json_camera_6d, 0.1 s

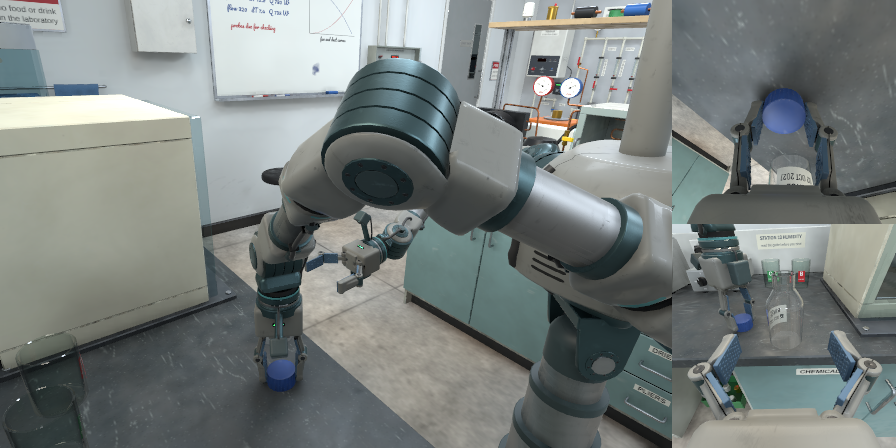R -30 107 820, -77 31 -56, -64 -31 70, 96. L -91 242 673, -2 93 38, -100 1 -9, 45. Camera 505, 3 -92 -38
{"right": {"position": [-0.030, 0.107, 0.820], "rotation": [-0.042, -0.899, -0.435, -0.640, -0.310, 0.703], "gripper": 0.096}, "left": {"position": [-0.091, 0.242, 0.673], "rotation": [0.084, 0.380, -0.921, -0.996, 0.009, -0.087], "gripper": 0.045}}

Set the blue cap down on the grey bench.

{"right": {"position": [-0.030, 0.107, 0.820], "rotation": [-0.041, -0.900, -0.435, -0.641, -0.310, 0.702], "gripper": 0.096}, "left": {"position": [-0.090, 0.246, 0.674], "rotation": [0.084, 0.379, -0.922, -0.996, 0.010, -0.086], "gripper": 0.036}}
